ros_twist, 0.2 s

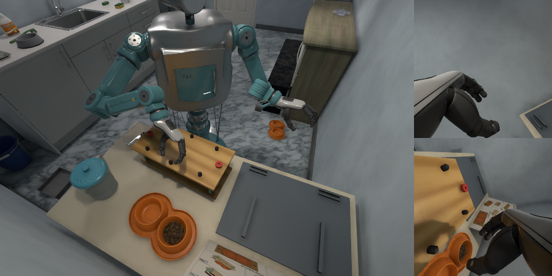R 547 -152 225, 40 -31 -86, 62 78 0, 51, tips 15 14 125, 21 80 125, 4 80 126. L 512 369 240, 53 36 -77, -36 -72 -59, 52, tips 15 -13 124, 21 -80 125, 4 -80 125. Base. Camera 965 -73 787, -65 9 -76, 17 98 -3

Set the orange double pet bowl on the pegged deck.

right_twist: {linear: {x: 0.194, y: -0.096, z: -0.029}, angular: {x: 0.17, y: 0.22, z: -0.18}}
right_gripper: {position: 0.051}
right_thumb: {thumb_x: 0.000, thumb_y: 0.000, thumb_z: 0.000}
right_index: {index_x: 0.000, index_y: 0.000, index_z: 0.000}
right_middle: {middle_x: 0.000, middle_y: 0.000, middle_z: 0.000}
left_twist: {linear: {x: 0.000, y: 0.000, z: 0.000}, angular: {x: 0.00, y: 0.00, z: 0.00}}
left_gripper: {position: 0.052}
left_thumb: {thumb_x: 0.000, thumb_y: 0.000, thumb_z: 0.000}
left_index: {index_x: 0.000, index_y: 0.000, index_z: 0.000}
left_middle: {middle_x: 0.000, middle_y: 0.000, middle_z: 0.000}
cmd_vel: {linear: {x: 0.000, y: 0.000}, angular: {z: 0.00}}
